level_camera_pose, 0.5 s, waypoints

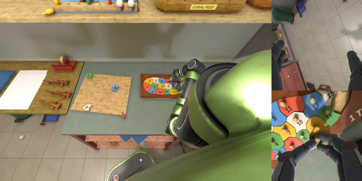R 285 720 524, 4 100 -1, 85 -4 -53, 3, tips 0 -10 145, 12 13 147, -12 6 145. L -530 817 -216, -43 80 43, 68 60 -42, 126, tips 0 75 145, 12 -74 147, -12 -74 147. Base. Head -32 56. Camera 819, 0 83 56, 100 0 0
R571680381504600499585496447003t500500500i500500500m500500500 L368704196457580543568560458126t500500500i500500500m500500500 B500500500 E500500

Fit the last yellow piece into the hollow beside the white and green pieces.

R596688389505600499581496441000t500502500i500496498
